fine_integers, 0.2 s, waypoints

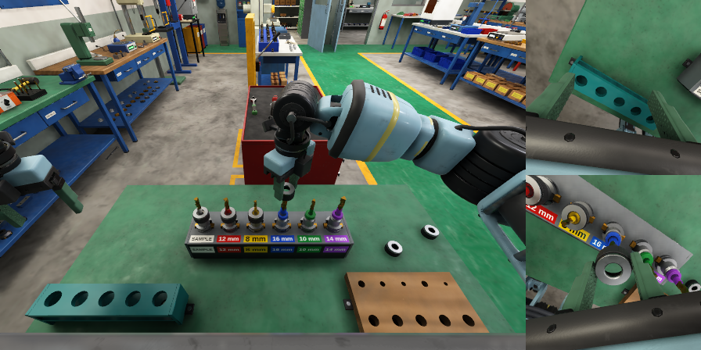R 439 -56 241, 2 1 -100, 70 -71 1, 42. L 352 439 260, 1 1 -100, 35 -94 0, 90. Base. Head 0 42. Camera 92 0 600, 74 0 -67, 0 -100 0
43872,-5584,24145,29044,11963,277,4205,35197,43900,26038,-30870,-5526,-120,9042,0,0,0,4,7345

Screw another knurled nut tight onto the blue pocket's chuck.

43989,-5544,22958,27833,14637,194,3310,35228,43861,25996,-30846,-5737,-122,9042,10,3,2,7,7345
